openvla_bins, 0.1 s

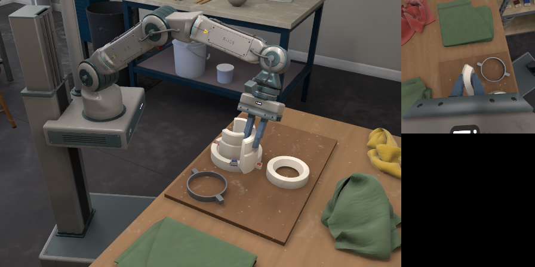R 135 22 1066, -25 95 18, -82 -31 47, 19. Base. Camera 1615, 1 -84 -54

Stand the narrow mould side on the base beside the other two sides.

124 122 133 128 148 140 0 128 128 128
